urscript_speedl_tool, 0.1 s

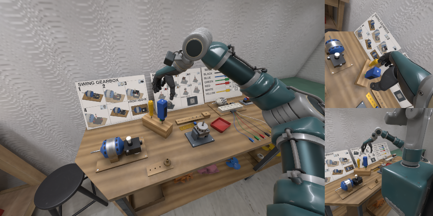R 4 225 415, -4 100 2, -75 -4 66, 71, tips 14 4 124, 21 89 125, 4 89 126, -12 90 122, -27 88 109. Base. Head -9 36. Camera 1363, 0 59 81, 100 0 0

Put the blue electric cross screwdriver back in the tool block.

halt
